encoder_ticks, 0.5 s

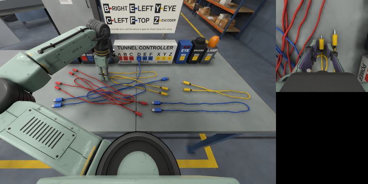R joints -74 107 82 104 -101 -97 -116, 680 193 22, 1 14 -99, 100 -9 0, 27. Torso joints 565. Base. Head 0 52. Camera 231 0 428, 62 0 -78, 0 -100 0
1207,3264,2981,3231,897,945,727,27,565,0,0,2048,2048,2636

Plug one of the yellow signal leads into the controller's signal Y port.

1208,3264,2981,3232,897,945,727,0,565,0,0,2048,2049,2635
